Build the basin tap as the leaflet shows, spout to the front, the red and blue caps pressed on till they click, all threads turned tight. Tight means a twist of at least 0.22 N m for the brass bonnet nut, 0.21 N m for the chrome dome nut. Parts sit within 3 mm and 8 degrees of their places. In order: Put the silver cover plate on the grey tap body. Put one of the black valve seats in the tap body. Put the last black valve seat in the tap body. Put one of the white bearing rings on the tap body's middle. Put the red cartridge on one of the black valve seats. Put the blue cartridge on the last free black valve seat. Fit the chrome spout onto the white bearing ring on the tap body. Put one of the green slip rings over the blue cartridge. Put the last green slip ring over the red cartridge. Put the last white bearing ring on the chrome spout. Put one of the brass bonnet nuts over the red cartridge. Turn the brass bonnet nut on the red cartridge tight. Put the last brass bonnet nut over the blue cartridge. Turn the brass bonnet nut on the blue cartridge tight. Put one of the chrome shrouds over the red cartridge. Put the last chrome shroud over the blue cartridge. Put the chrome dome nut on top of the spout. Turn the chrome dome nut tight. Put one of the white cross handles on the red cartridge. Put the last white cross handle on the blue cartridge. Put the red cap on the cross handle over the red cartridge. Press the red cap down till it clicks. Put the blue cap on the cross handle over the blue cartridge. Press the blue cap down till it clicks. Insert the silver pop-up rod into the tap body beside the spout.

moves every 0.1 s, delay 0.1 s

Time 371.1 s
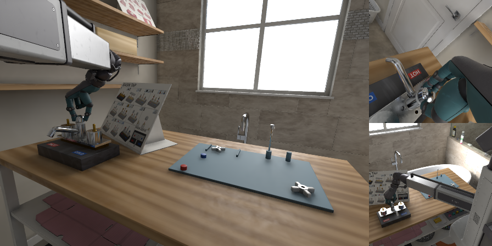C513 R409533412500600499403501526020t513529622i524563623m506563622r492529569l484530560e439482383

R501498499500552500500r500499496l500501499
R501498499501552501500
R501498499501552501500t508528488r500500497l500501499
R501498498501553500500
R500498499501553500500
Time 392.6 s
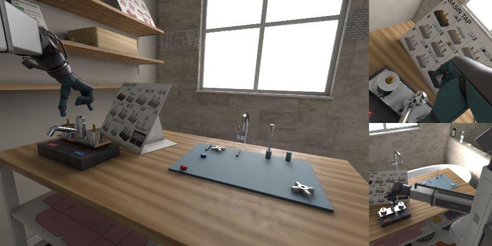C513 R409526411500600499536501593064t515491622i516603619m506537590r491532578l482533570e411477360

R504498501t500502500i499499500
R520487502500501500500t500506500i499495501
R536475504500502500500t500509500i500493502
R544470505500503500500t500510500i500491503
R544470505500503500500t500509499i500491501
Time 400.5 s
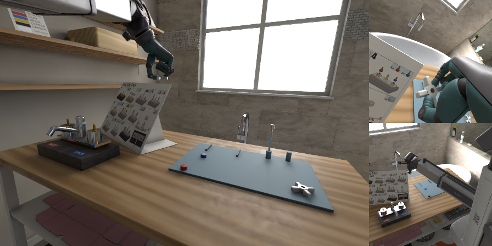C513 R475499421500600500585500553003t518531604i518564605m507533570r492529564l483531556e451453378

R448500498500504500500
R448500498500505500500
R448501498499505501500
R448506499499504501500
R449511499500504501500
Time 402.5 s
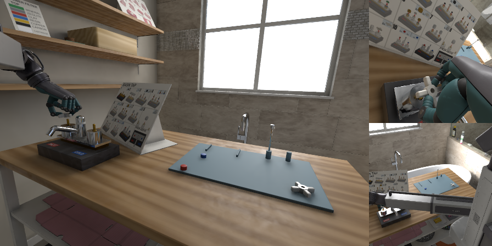C513 R392535419500600500596500528003t518531604i518564605m507533570r492529564l483531556e378484385

hold
R502499501
hold
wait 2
R502502501498500501500
R503505501495501502500
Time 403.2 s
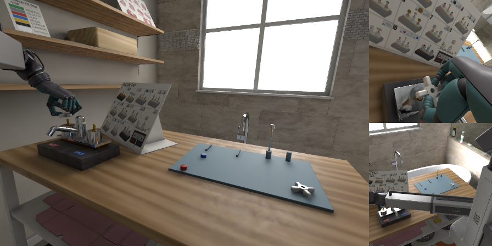C513 R392535419500600500596500528003t518531604i518564605m507533570r492529564l483531556e378484385

R502506501495501502500
R502505500
R502504500
R501504500
hold
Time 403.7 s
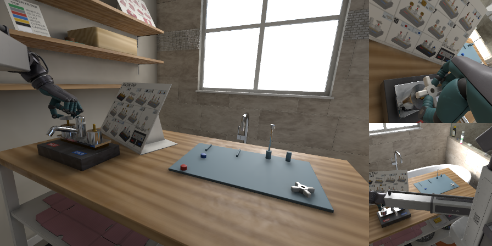C513 R392538419498600495596503527003t518531604i518564605m507533570r492529564l483531556e379486388

hold
hold
R502504500
R502508500
R501509500
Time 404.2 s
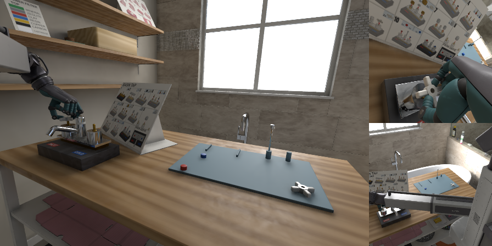C513 R392539419498600494596503527003t518531604i518564605m507533570r492529564l483531556e379486388

R501508500
hold
R501501501
hold
hold
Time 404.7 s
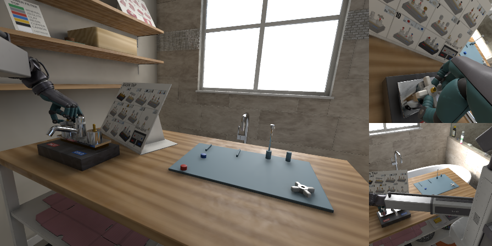C513 R392542419498600494596503527003t518531604i518564605m507533570r492529564l483531556e379489388

Rt500503498i500496499
Rt500501499i500499499
Rt500499500i500501500r500500499
R502499500r500499500
Rt500498500r499500500
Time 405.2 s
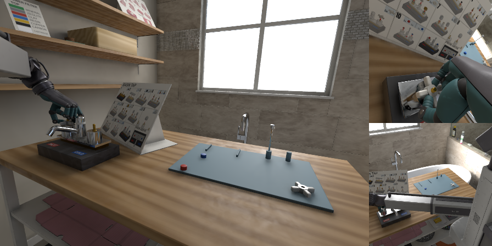C513 R392542419498600495596503527004t518530604i518565605m507533570r492529564l483531556e379489388

Ri500501500r500501500
Rt500496500i500503500
Rt500496500i500504500r500500499
Rm500501506r500500503l500499504
Ri499502500m500502509r499501506l500500504
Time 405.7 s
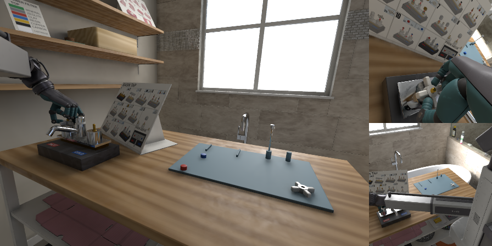C513 R392542419498600494596503527010t518526604i518569605m507533570r492529565l483531557e379489388

Rm500502509r499501506l499501507
Rm500502508l500500505
R501499500m500501503r500501503l500501508
R501498500m500501503r500501503l500500505
R502495500t499499500i500501500m499501503r500501503l500501506
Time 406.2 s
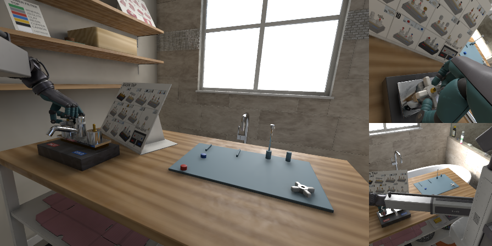C513 R392542419498600495596503527013t518525604i517570605m507535582r492530574l482531566e379489388

R507485499r500501503l500501502
R515475496500499500500m500501502l500501502
R529476491500498500500m500501502r500500501l500501502
R542481487500497500500m500500502
R549488485500496500500
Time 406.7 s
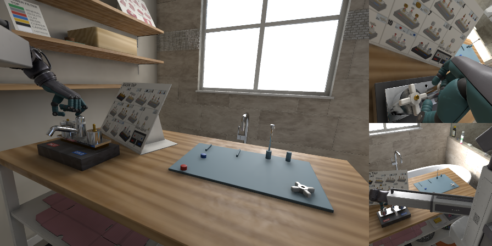C513 R401533416498600495596503529015t517524604i517571605m506536586r492532578l482532570e390480382

R551493484500496500500m500500501
R551496484500497500500
R551498484501497500500
R551500484501497499500
R551501484500497499500
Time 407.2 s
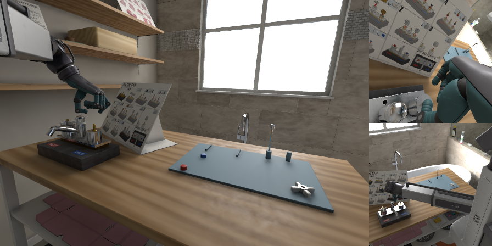C513 R428530407498600495593504536015t517524604i517571605m506536587r492532578l482533571e415479370

R550500484500497500500
R550500484501497500500
R550500484501496499500
R551500484500496499500
R551500484500497499500
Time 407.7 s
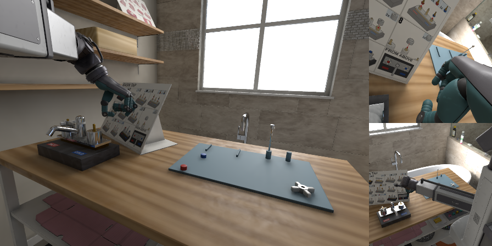C513 R455530397499600496591503542015t517524604i517571605m506536587r492532578l482533571e438479358

R551501485501497500500
R550501485501497500500
R551500485500497499500
R551500485500497499500
R550500485501497499500
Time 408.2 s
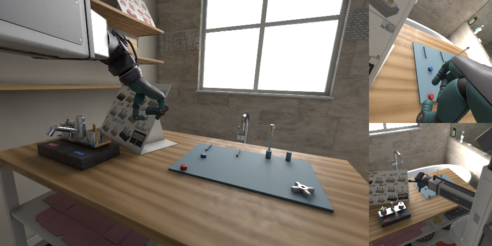C513 R482530388499600496588503548015t517524604i517571605m506536587r492532578l482533571e461479347

R550500485501497500500
R551500485500497500500
R551501485500497499500
R551501485501497499500
R551503485501497499500
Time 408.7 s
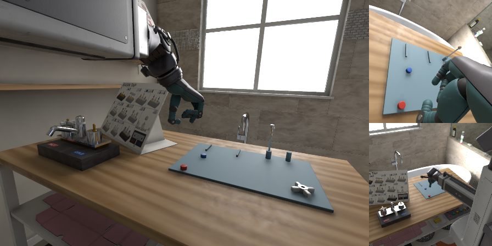C513 R509531379499600497585503553015t517524604i517571605m506536587r492532578l482533571e484480337

R550507484501496499500
R549511484500496500500
R548515484500497500500
R547518484500497499500
R546519484501497499500
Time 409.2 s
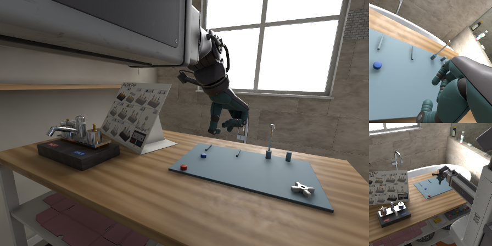C513 R533535371498600498581502558015t517524604i517571605m506536587r492532578l482533571e502483330

R546520484501497500500
R546520484500497500500
R546521483500497499500
R546521484500497499500
R545521484500497500500
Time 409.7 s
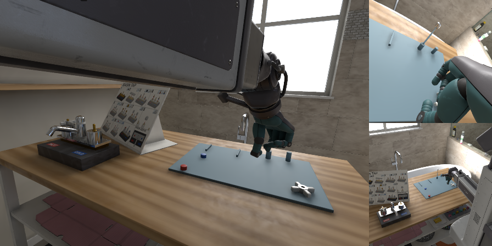C513 R558546361499600499577501564015t517524604i517571605m506536587r492532578l482533571e523493322

R544521484501497500500
R536524487501498499500
R526524491500498499500
R514515495
R504505499
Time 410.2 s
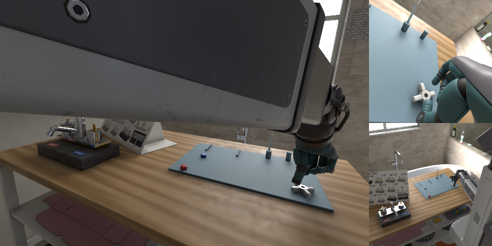C513 R578559354499600500574501568015t517524604i517571605m506536587r492532578l482533571e542503316

hold
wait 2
R501500500
hold
R500501500
hold
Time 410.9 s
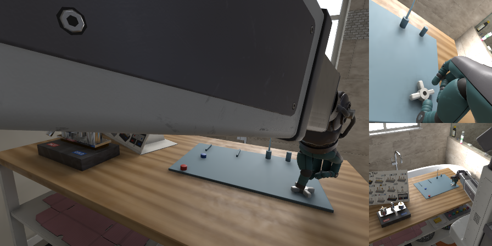C513 R579560353499600500573501568015t517524604i517571605m506536587r492532578l482533571e543504316

hold
hold
R501508501
R502515502
R502514502
R501510501
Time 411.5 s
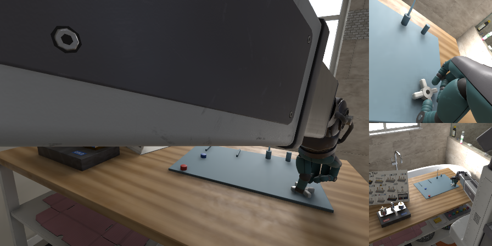C513 R579563353499600500573501568015t517524604i517571605m506536587r492532578l482533571e543507316

R500507500
R500505500
hold
hold
Rt501502500i500499500
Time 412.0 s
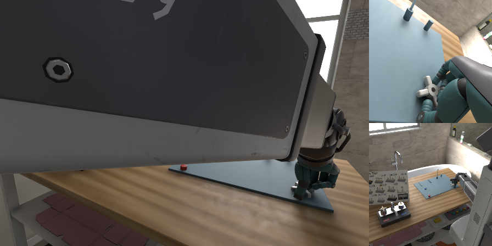C513 R579567353499600500573501568015t517524604i517571605m506536587r492532578l482533571e543510316

Rt501505500i501495500
Ri500495500
Ri500495500
Rt500502500i501495499
Rt500502500i501495499
Rt500499500i500499500
